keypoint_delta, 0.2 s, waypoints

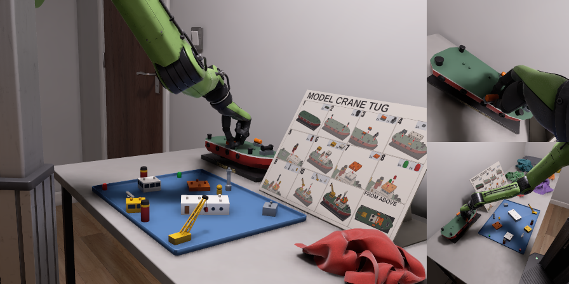R 70 311 1381, 0 100 1, 84 0 54, 0, tips 13 41 123, 27 59 126, 5 49 120, -10 43 56. Base. Camera 397, 1 22 98, 100 -2 0

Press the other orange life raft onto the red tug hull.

R501502500496499498503499502t500497500i501502500m500503501r500500500 B500500500
